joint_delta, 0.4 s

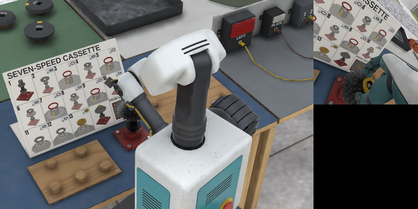R joints 20 9 106 -6 -91 22, 511 -319 168, 1 -1 -100, 91 -41 2, 44, tips 15 17 125, 24 76 125, 6 76 125, -10 41 65, -21 39 59. Torso joints 430. Base. Camera -472 590 1296, 52 -56 -65, -71 -70 3

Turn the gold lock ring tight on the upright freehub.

R497570485567516520500t500500500i500500500m500500500r500500500l501500499 B500500500
